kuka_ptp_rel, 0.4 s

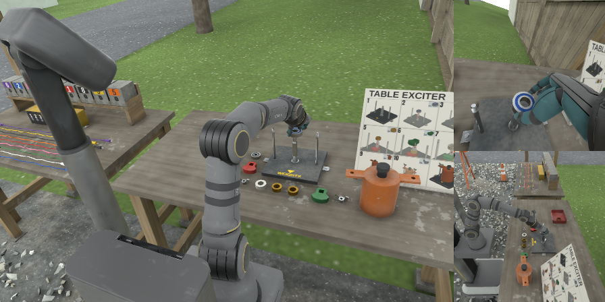R joints -10 14 -19 95 13 28 30, 600 -29 968, 27 37 -89, 81 -59 0, 26, tips 12 13 104, 13 65 105, 6 37 53. Torso joints 428. Base. Camera -334 -270 1532, 73 41 -54, 41 -90 -13

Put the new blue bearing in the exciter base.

PTP_REL {A1 -0.16, A2 1.26, A3 0.41, A4 2.71, A5 0.40, A6 -4.00, A7 0.28}
GRIP(10.6)
